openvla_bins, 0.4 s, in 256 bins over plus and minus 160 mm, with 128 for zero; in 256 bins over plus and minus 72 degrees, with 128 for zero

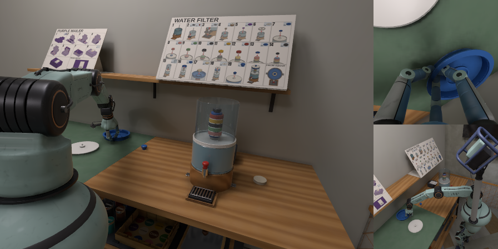R -461 86 1230, -4 84 53, 5 -53 85, 0, tips 0 -10 146, 5 3 146, -5 4 146. Base. Camera 484, 5 -96 -29

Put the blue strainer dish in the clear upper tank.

128 127 128 128 128 128 81 128 130 126 126 127 123 131 126 122 128 128 128
